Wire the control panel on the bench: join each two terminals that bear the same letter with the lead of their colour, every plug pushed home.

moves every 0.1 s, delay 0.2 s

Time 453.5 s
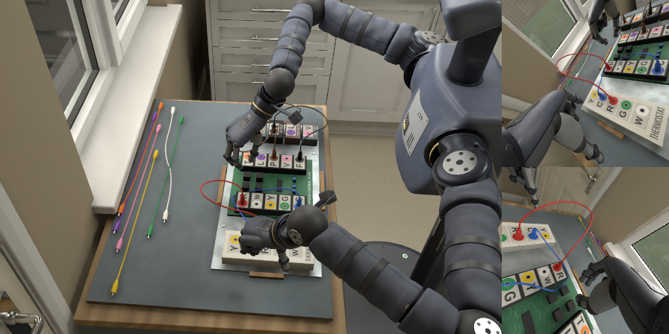C546 R497716463500600500414500449023t515528624i524566625m506566625r490540566l478539559e540657553 L508716393500600500577500437071t515512623i515395624m506457574r490460566l478461560e586676325

Rt500466499i495533499m500479459
Rt500470497i494526496m501489463
Ri494514496m501500477
Rm500501490
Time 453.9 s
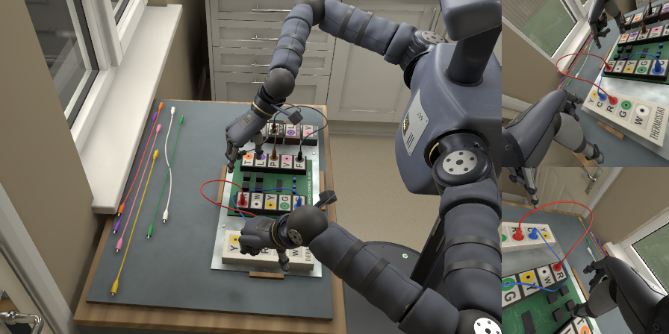C546 R497716463500600500414500449055t515500626i520597627m506543591r490540566l478539559e540657553 L508716393500600500577500437071t515512623i515395624m506457574r490460566l478461560e586676325

Rm500500495
hold
hold
hold
hold
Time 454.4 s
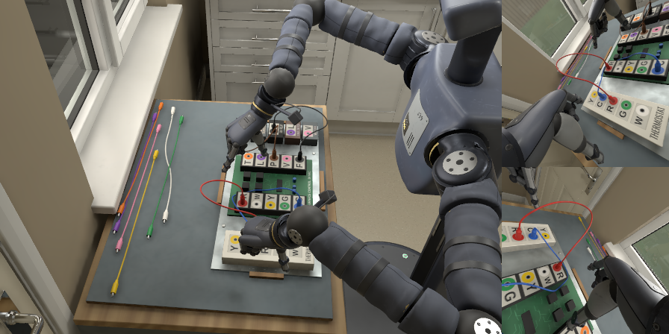C546 R497716463500600500414500449072t515488623i515606624m506543574r490540566l478539559e540657553 L508716393500600500577500437071t515512623i515395624m506457574r490460566l478461560e586676325

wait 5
R498492503501501500500t500512501i500492502 L497492502499499500500t500488501i499508501
R496483506502503500500t500516501i500488502 L493483504498497501500t500484501i499512501
R492471511503506501500t500514501i500488501 L489472506496494502500t500486500i500512500
R488463516505508502500t500512500i500489500e506475499 L484463509495492502500t500488500
R483464522506509502500t500513500i500489500e507475500 L478463513494490502500t500486500i500509499e458500515
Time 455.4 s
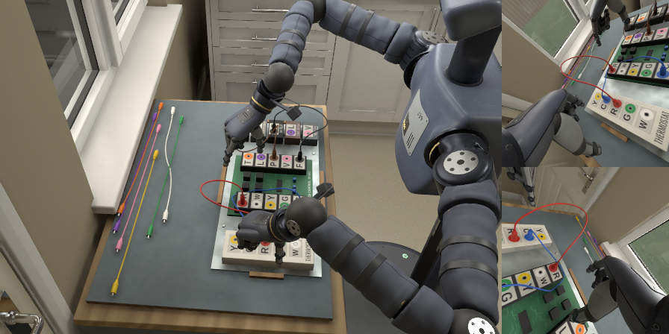C546 R495711464500600502412501452053t515501624i515595626m506543574r490540566l478539559e540655553 L506712394499600498579499439052t515499624i515407626m506457574r490460566l478461560e584677326

R480471527506509501500t500512500i500489500e507482502 L473471515494490502500t500486500i500513500
R475484534506509501500t500511500i500489500e506491506 L466484518494491502500t500488500i500513500
R471495539506508501500t500509500i500489500e505498508 L461496520495492502500t500491500i500512500
R468503542505508501500t500508500i500488500e504503509 L458503522495492502500t500492500i500512500
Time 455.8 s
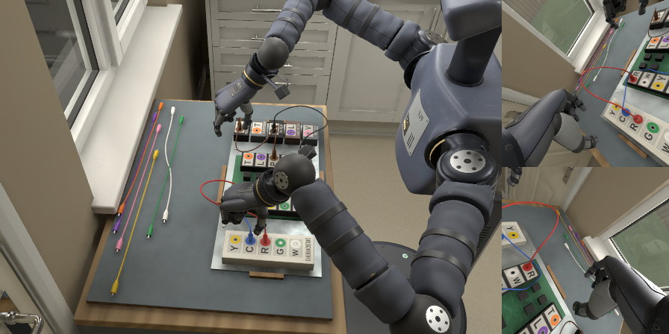C546 R488697475498599511407502464032t515516625i515581626m506543574r490540566l478539559e543646553 L495697399497599489587498451030t515483624i515420625m506457574r490460566l478461560e568677332

R468505543505508501500t500509500i500488500e503505508 L457505522495492502500t500492500i500511500
R468506543505508502500t500502499i500496499e501506506 L457505522495492503500t501499500i501503500r500500499
R468506543505508502500t501508498i501491498m500500498r500501498l501501499e500505504 L457507522495492503500t501493498i501507498m500499498r500499498l501499498
R469507542505508502500t500500499i500498500m500501500r501500500l501500500 L458509522495492503500t501500500i500501500m500499500r500499500l501500500
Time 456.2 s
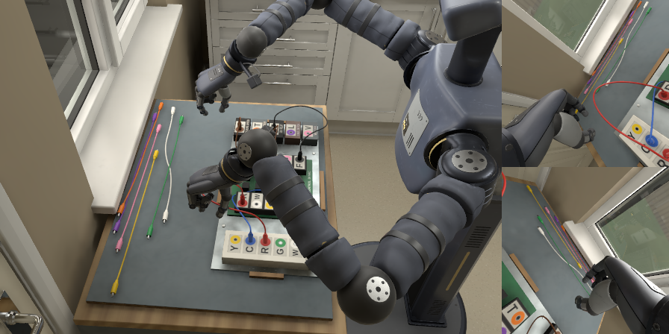C546 R474698493499598518403503476014t515526625i515567626m506543574r490540566l478539559e545647557 L477698408497598482593496463013t515473624i515434625m506457574r490460566l478461560e549678346

R470511540506508501500t500505499i500494499m500500499r501500500 L459512521495492502500t500495499i500505499m500500499r500500499l501500500
R473518537506508501500t501508499i501491498m500500497r500500497l500500498 L462518519495492502500t501492498i501508498m500500497r500500497l500500498
R475524533505507502500t500499501i499501500m500500501r500500501l500500501 L466525517495492503500t500501500i500499500m500500501r500500501l500500501
R477530530505507502500t500498501i500501501r500500501l500500501 L469532515495492503500t500498500i500501500m500500501r500500501l500500501
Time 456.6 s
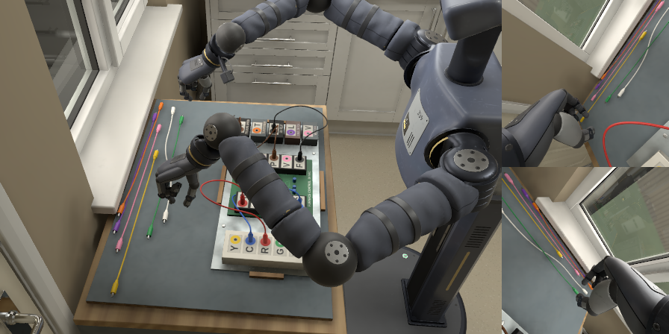C546 R460702512500596526401503488007t515530623i516561624m506544573r491540565l479539559e544650558 L459702417497597474597496475007t515469623i516438624m506456573r490460565l479461559e536677362

R479533528505507502500i499506501e491516491 L471535514495493503500t499504502i499495502m500500503r500500502
R480533526505507502500e491515489 L472535513495493503500t500499500i500501500m500500501
R482530524504507502500 L475533512496494502500t499502501i499497501
R486523518503505501500 L481526509497495502500i499499500
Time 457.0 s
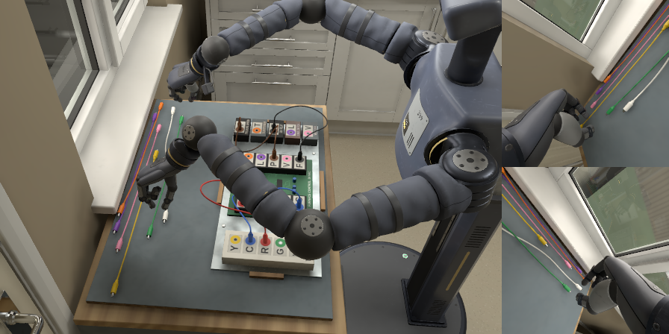C546 R450716525501594533400502499008t515530624i516562625m506544574r491540566l479539559e541657555 L446715423497594466599498487007t515469624i516437625m506457574r490460566l479461559e528681378

R491515512502503501500i500500501 L488518506498497501500
R496506505 L494509502t500501500
L499503499500500501500
R501499499501500500500
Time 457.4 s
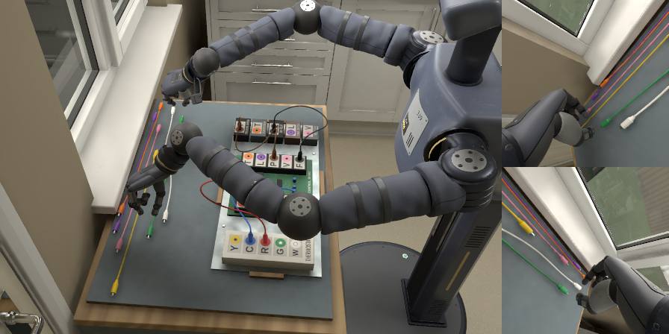C546 R445725533502593537400500506009t515530624i515564625m506544574r491540566l479539559e538663551 L438725427498593462600499494008t515470624i515437625m506457574r490460566l479461559e525684391

hold
L500500500
hold
hold
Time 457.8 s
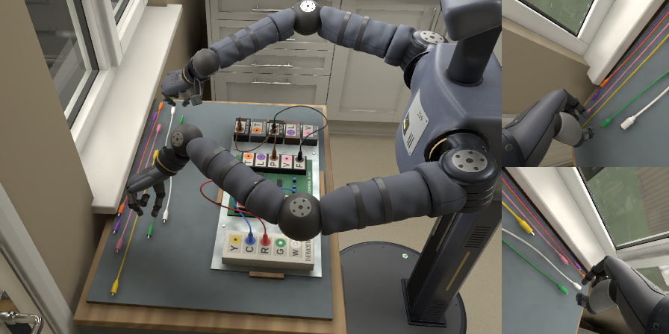C546 R445725533502593537400500506009t515530624i516564626m506544574r491540566l479539559e538663551 L438725427498593462600500494009t515470624i515437625m506456574r490460566l479461559e526684391

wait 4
L501499500
hold
hold
L500500500
R500501500 L500501500499500500500
R500503499504500500500 L500503501495501500500
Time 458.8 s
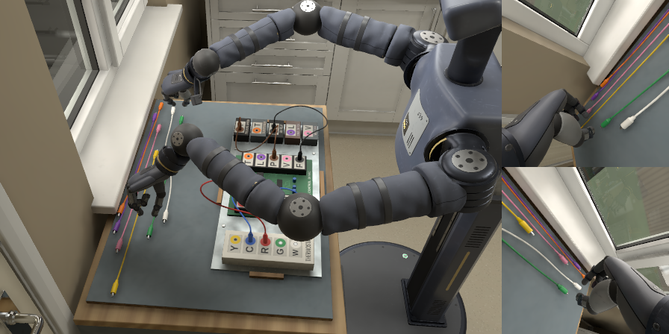C546 R445725533502593537400500506009t515530624i516564626m506544574r491540566l479539559e538663551 L438725427498593463600500494009t515470624i515437625m506456574r490460566l479461559e526684391

R500506498510500500500 L500506501491501501500
R500510496515500499500 L500509502486502502500
R500512496517500499500 L501512502483502502500
R500512496519499499500 L501513502481502502500
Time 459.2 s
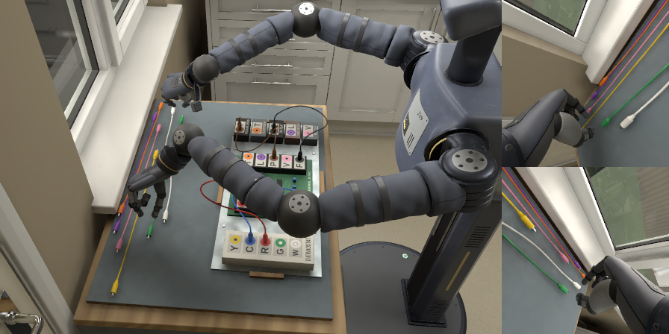C546 R445726533503589546400500506009t515530624i516564626m506544574r491540566l479539559e537664548 L438726427496589454600500492009t515470624i515437625m506456574r490460566l479461559e525684393

R500513496519499499500 L500514502481503502500e499502519
R500513496519500499500e493518474 L501513503481503502500
R500513496519500499500 L500513501482502502500
R501515496517500499500e496524476 L500515501483502501500
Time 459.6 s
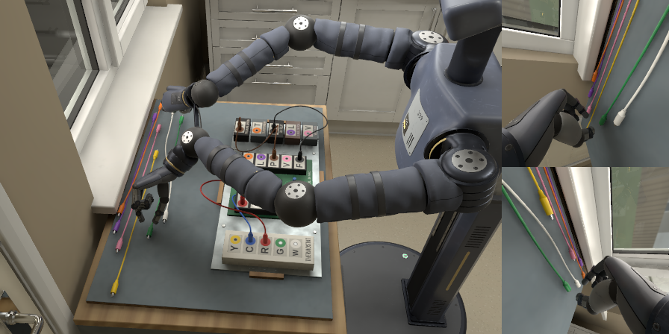C546 R445731532503573569400500505009t515530624i516564626m506544574r491540566l479539559e533668538 L438731427491572431599501488009t515470624i515437625m506456574r490460566l479461559e525686401

R501515497514500499500e498525480 L501515501486502501500
R501515499509500499500e500520486 L501514501491502501500
R500515500e501512490 L500515500
R500514500 L500514500
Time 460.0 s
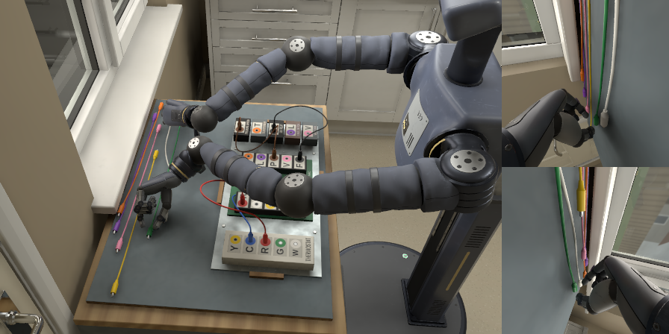C546 R445737531505555584400500506009t515530624i516564626m506544574r491540566l479539559e532678528 L438737427488554417599499485009t515470624i515437625m506456574r490460566l479461559e525689410

R500512500 L501512500
R501510500 L501510500
R500512500 L500512500
R499513500t501503501i501493500 L499512500t501496500i500504500
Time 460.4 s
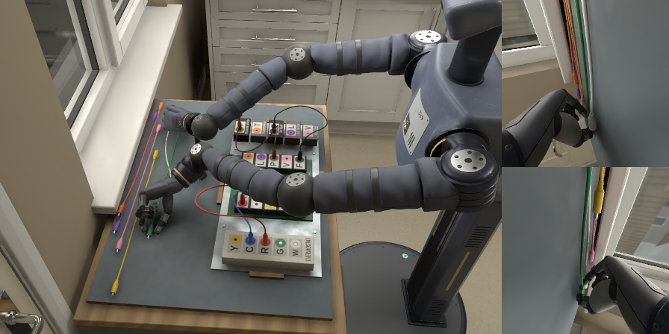C546 R445741531504553585400499506009t514531624i515564626m506544574r491540566l479539559e532682524 L438741427487553416599500485009t514470624i515436625m506456574r490460566l479461559e526692413

hold
Rt501504500i501492499 Li501505500
Rt501506500i501489499 Lt501495500i501506500
Rt501506500 Li501507500
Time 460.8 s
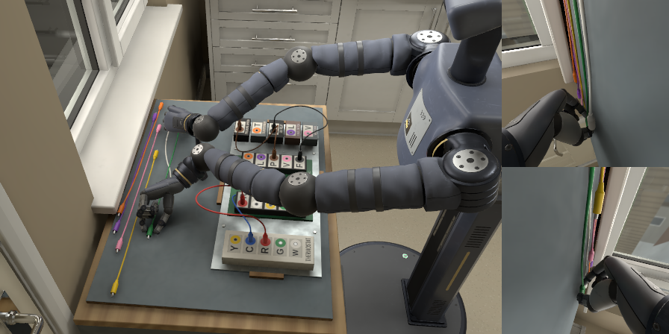C546 R445741531504552585400498506007t514532625i515564627m506544574r491540566l479539559e532683523 L439741427486552416599502485007t514468624i515435626m506456574r490460566l479461559e527693413

Rt501505500i502488498 Lt501495500i501508499
Rt501504500 Lt501495500i501510499
Rt502506498i503486496m500500499 Lt501495500i502511499
Rt502511496i503481494m500500497r500500498l500501498 Lt501499500i501509499
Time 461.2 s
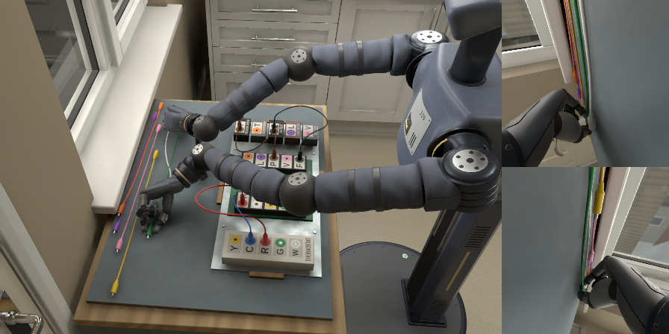C546 R445741531503552585400498505001t514536625i515560628m506544574r491540566l479539559e532683523 L438741427486552416599502485001t514463625i515438627m506456574r490460566l479461559e527693413

Rt502515494i504476492r500500497l501500497 Lt501494498i502511496r500500499
R500513501t502514495m500500497l501500497 Lt502489496i503516494m500500497r500500497l500500498
Rt502514495m500500497r500500497l501500498 Lt503485494i504520492
R500510501m500500497r500500497l500500498 L500510499m500500497r500500497l501500497
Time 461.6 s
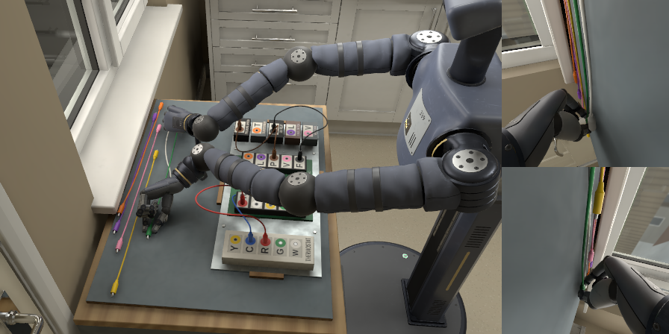C546 R445741531503552585400498505000t514538624i515560627m506544572r491540563l479539557e532683523 L438741427486552416599502484000t514462625i515439627m506456574r490460565l479461559e527693413

R500504501m500500497l500500498 L500504499t502486495m500500497r500500497
R500499501m500500497r499500497l500500498 L500499499m500500497r500500497l501499498
R501493501 L500493499m500500497r500500497l500500498
R502491500m500500497r500501497l500501498 L501491499
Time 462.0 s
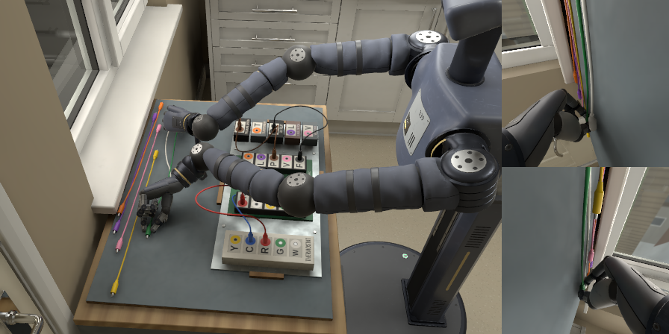C546 R445741531504553585400499505000t514538624i515559627m506544568r491540560l479539554e532682524 L438741427486552416599501485000t515460624i516439627m506456570r490460562l479461556e526692413

R501493500500500500500t502511496i503484495m500500497r500501498 Lt502487496i501517494m500500497r500499497l500500498
Rt502508498i502488497m500501498 Lt501492497i500512496m500500497l500499498
Rr500502500l500501499 Lt502493498i501510497
Rt501510497i501489497m500500501l500501500 Lt502491497m500499499r499498499l500499499
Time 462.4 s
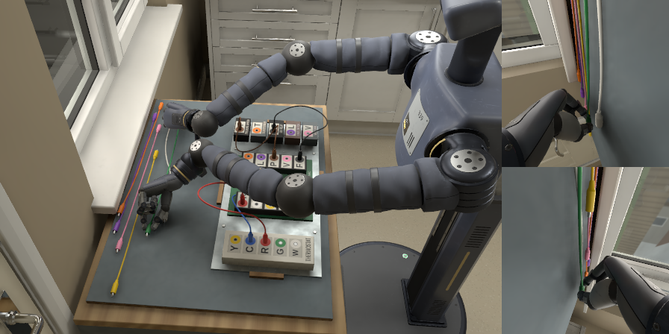C546 R445738531504553585400500505000t514536625i516557627m506544564r490541557l479540552e532680526 L438738427487553416599500485000t514462624i516441626m507456566r490459558l479460553e526691411

hold
Lr500499500
hold
hold
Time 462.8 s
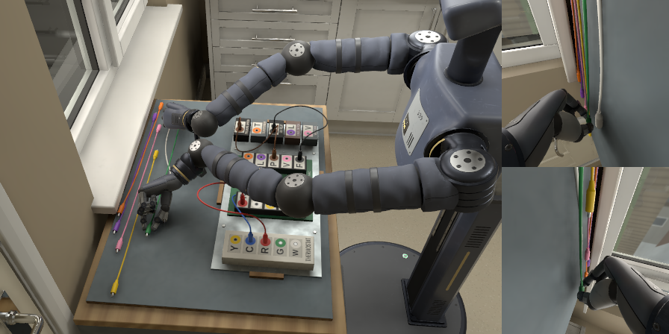C546 R445738531504553585400500505001t514535625i516557627m506544565r490542558l478541552e532680526 L438738427487553416599499485000t515463624i516441627m507455565r490458557l478459552e526691411

hold
R500498500t502513496i502488496 L500498500t501489497i501511497
R501496500t502514496i502487496m500500499 L500496500t501487496i501513496
R501495500r499500499l500500499 L500495500t502487496m500500499r500499499l500499499
R500496500m500501499 L500496500
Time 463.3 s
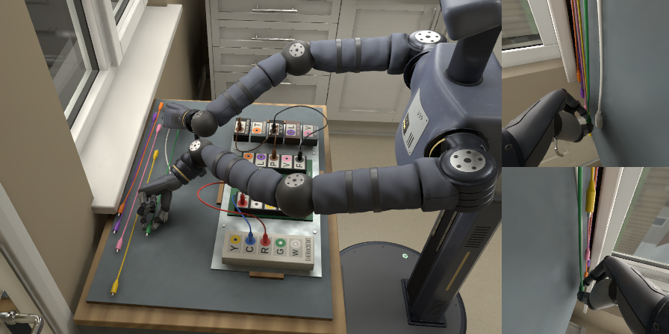C546 R445738531504553585400500505000t514535625i516557627m506544565r490542558l478541552e532680526 L438738427487553416599499485000t515463624i516441627m507455565r490458557l478459552e526691411

R500497500m500501499r500501499 L500497500m500500498
hold
hold
hold
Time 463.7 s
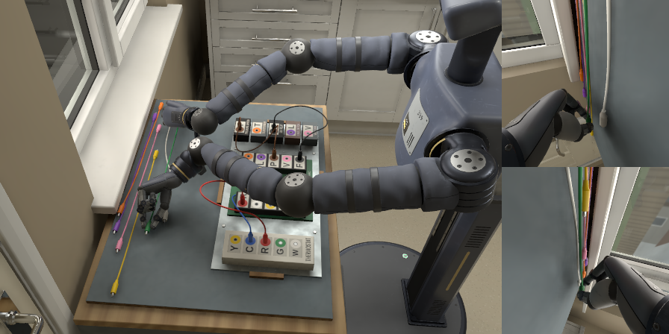C546 R445736531504553585400500505000t514536625i516558627m506545563r490543557l478541551e532679526 L438736427487553416599499485000t515462625i515441627m507455564r490457556l478458551e526690410

R500495499499500500500 L501495501501500500500
R500488498497500500500 L501488502503500500500
R502478495494499500500 L502478503506499500500
R504472492490499500500 L505472502509499499500
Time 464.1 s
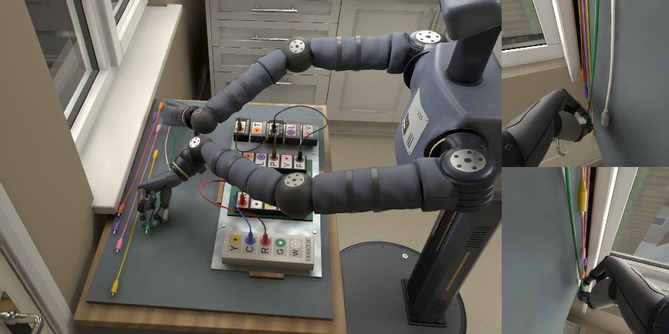C546 R445735530504554584400500505000t514536625i516558627m506545563r490543556l478541551e532678527 L438735427487554417599500485000t515462625i515441627m507455563r490457556l478458551e525689410

R508469489487499500500t502514495i502484495r499500499l500501500 L509468501513499498500
R511467485484499500500t502513496i502485496e505471522 L512468499515499498500e499483470
R513467483483499499500t502514495i502484495 L514468497517499498500t501486495i502514495r499500499e501484467
R515468482482499499500t502517494i503482494 L516468496518499498500t502484494i503516494e503487467
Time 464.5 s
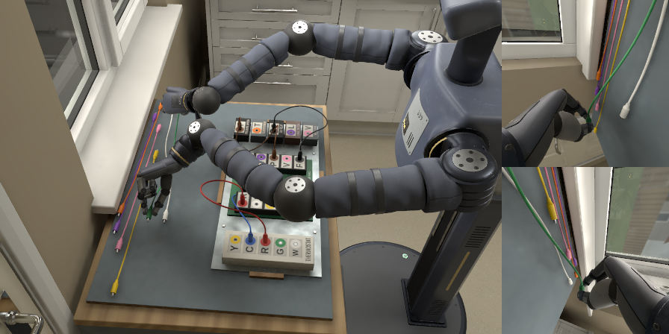C546 R447723526503567574400501503000t515536625i516558627m506545563r490543556l478542551e532670534 L441723428489567426599500486000t515462625i515441627m507455563r490457556l478458551e524684403

R516470482481499499500t503520493i503482494 L517469495519499498500t502482493i503518494e504489468
R517471481481499500500t503524491i503481493 L518471495519499498500t502480492i503520493
R522475478481499500500t504525490i504480492 L522475492518499497500t502478491i504523491
R526479473481499499500t503522492i503482493 L526479488518499497500t503477490i505525490
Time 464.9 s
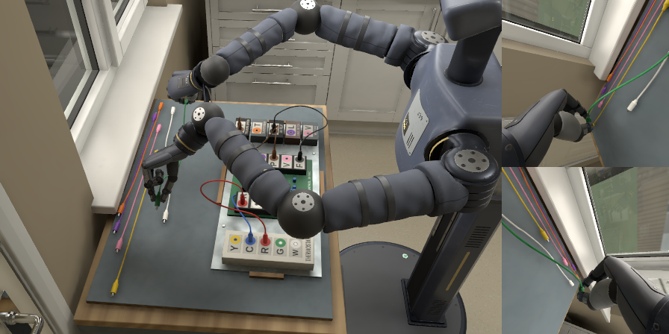C546 R454710517502585553400502501001t514534625i516555626m506545563r489543556l478542551e536659544 L448710427492585447599502487000t515461624i515440627m507455563r490457556l478458551e525678388

R530484470482499499500t503524491i503481492 L531484485518499497500
R533486468482499499500t503526490i504478491e509496517 L534487483519499498500
R534487467481499499500t504526490i502476490e509497516 L535488483519499498500t503478491
R534487467481499499500t510522491i496476489 L535488483518499497500
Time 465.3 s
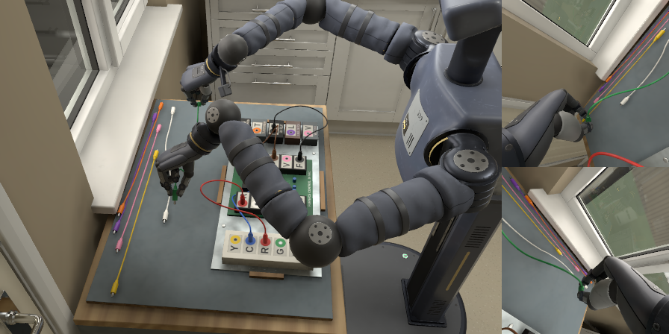C546 R466702504502596528400502498000t513537624i524555627m506545563r489543556l478542551e540656553 L460702423495596472599502489000t515461624i515441627m507455562r489457556l478458551e530678372

R535490467482499499500t514521492 L535490484518499497500
R534493467482499499500t515522491i505475490 L535493484518499497500t503479491i505526489
R534498465483499499500 L535498485517499497500e534506463
R535502464484499499500t512520492i504478492 L535503486516500497500
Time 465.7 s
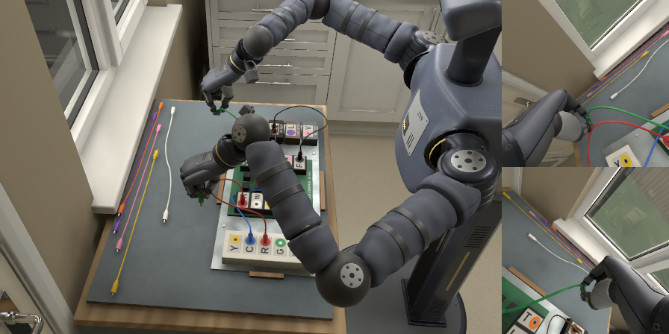C546 R481697489502600501400502496000t509538624i516557627m506545563r489543556l478542551e544656560 L476697417498600500600502490000t515461624i515441627m507455562r489457556l478458551e541682355

R535506463484499499500t507514495i503484495m500500499 L536507486515500497500
R534509463485499500500t501516494i503482494e498511500 L536510486515499498500
R535510462485499500500t497512496i502486496e496512496 L536511486515499498500t502484495i504520493
R535510462485499499500e494515492 L537510487515500498500t502482494i504522492
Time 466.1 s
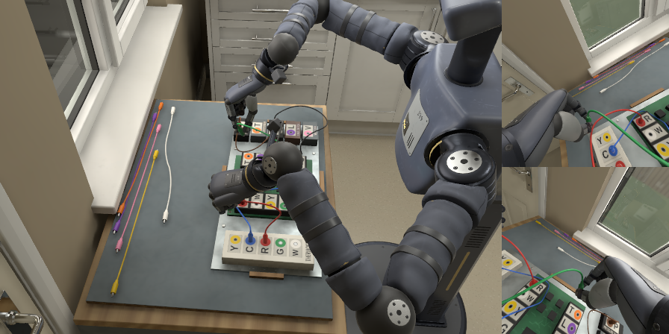C546 R496698472503597476400501494000t520538624i516558627m506545563r489543556l478542551e544661562 L492698412501597523600501491000t515462624i516441627m507455562r489457556l478458551e557684340

R534511463486499499500e493517492 L536511488514500498500t502480492i503524490
R532513466487499500500 L533512490513499498500t503477491i502525489
R526517472490499500500 L527516495510500498500
R520521478494499499500 L520520500506500499500t505484495i500518493
